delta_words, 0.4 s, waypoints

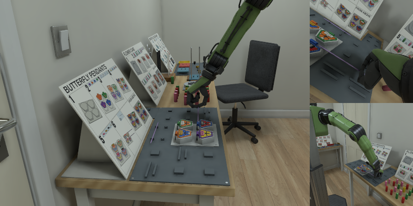R 164 402 1068, 8 99 -12, -99 9 9, 0, tips 18 39 106, 20 51 108, 7 44 66, -10 39 58. Base. Camera 421, -2 32 95, 100 6 0

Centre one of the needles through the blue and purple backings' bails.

R near 7 cw 1t501503498i501496498m500500500r500501500 B500500500
